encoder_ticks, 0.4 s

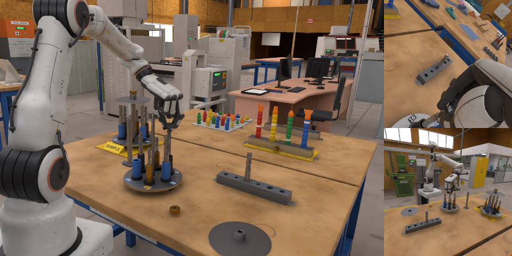R joints -7 19 92 -68 95 80, 625 -73 227, 0 -4 -100, -1 -100 4, 3, tips 22 53 176, 33 75 178, 8 79 178, -15 61 79, -31 60 72. Torso joints 496. Base. Camera -402 -498 539, 91 30 -28, 32 -95 3
1963,2260,3091,1269,3130,2961,3,22,53,176,33,75,178,8,79,178,-15,61,79,-31,60,72,496,0,0,2048

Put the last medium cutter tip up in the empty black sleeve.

1964,2264,3096,1271,3121,2970,0,20,70,170,32,69,175,8,67,172,-15,62,79,-31,60,72,496,0,0,2048
